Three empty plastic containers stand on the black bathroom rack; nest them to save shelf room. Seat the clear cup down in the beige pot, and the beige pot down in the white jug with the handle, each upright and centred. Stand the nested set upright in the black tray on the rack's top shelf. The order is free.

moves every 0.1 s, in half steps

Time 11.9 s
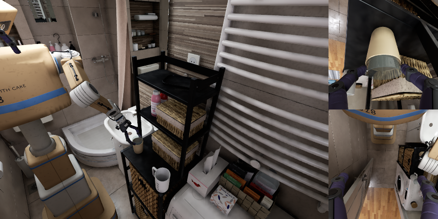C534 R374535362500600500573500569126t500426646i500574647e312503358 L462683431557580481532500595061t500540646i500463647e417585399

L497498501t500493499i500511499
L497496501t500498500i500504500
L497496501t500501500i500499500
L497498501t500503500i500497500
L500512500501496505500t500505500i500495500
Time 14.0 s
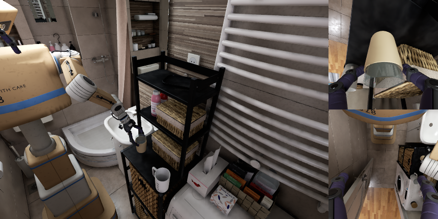C534 R374535362500600500573500569126t500426646i500574647e312503358 L469677424553583482532500595065t500541646i500460647e417576396

L558444425500510500500
L551438426500508500500
L547432425498510499500
L541434427498510499500
L543444421500508500500
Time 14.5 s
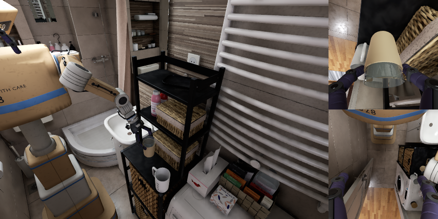C534 R374535362500600500573500569126t500426646i500574647e312503358 L485660402551583477541500591065t500541646i500460647e415562394

L544458414500508500500
L547476409498508499500
L548490408498506499500
L544500414500504500500
L538502425501504498500
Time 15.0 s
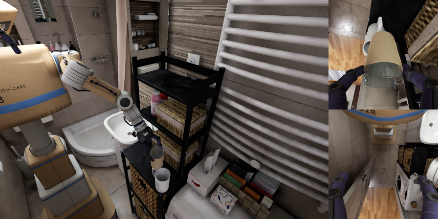C534 R374535362500600500573500569126t500426646i500574647e312503358 L498655378549583474547500588065t500541646i500460647e418563396

L529502440499504497500
L520500458
L509498477
L499498495
hold
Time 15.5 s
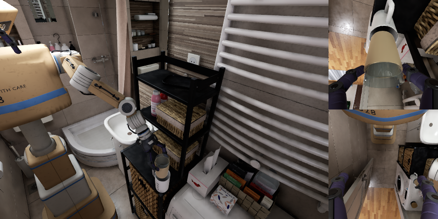C534 R374535362500600500573500569126t500426646i500574647e311503358 L503656368549583473548500588065t500541646i500460647e422568399

hold
hold
hold
L501516503
L502536504
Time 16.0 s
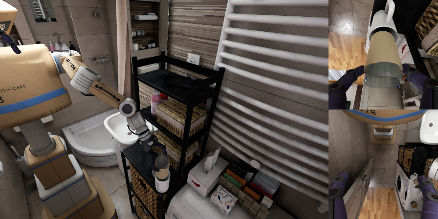C534 R374535362500600500573500569126t500426646i500574647e312503358 L503659368549583473548500588065t500541646i500460647e422569399

L500552504
L498556503e512562519
L495556501e509566520
L492554502e512562523
L495542501
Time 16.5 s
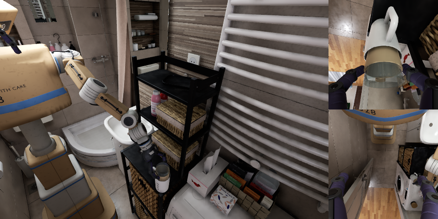C534 R374535362500600500573500569126t500426646i500574647e311503358 L504675369549583473548500588065t500541646i500460647e425583403

L495528501
L493512503
hold
L495496501
hold
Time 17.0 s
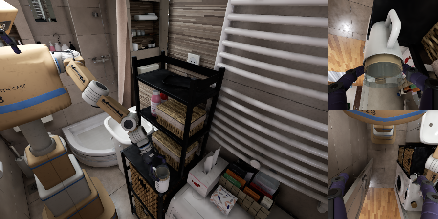C534 R374535362500600500573500569126t500426646i500574647e311503358 L504678369549583473548500588065t500541646i500460647e425587406

hold
Lt500491499i500512498
Lt500497500i500504500
L495494501t500501500i500499500
L495496501t500503500i500497500
L495506501499500497500t500505500i500495500
L495516501498500496500t500512500i500488500
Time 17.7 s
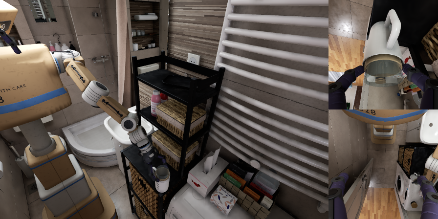C534 R374535362500600500573500569126t500426646i500574647e311503358 L504678369549583473548500588069t500544646i500457647e425588406

L492522502496498495500t500513500i500487500
L496522502497498493500i500491499
L496520502497500493500t500501500i500498500
L496516502499500495500t500497500i500502500
L495506501
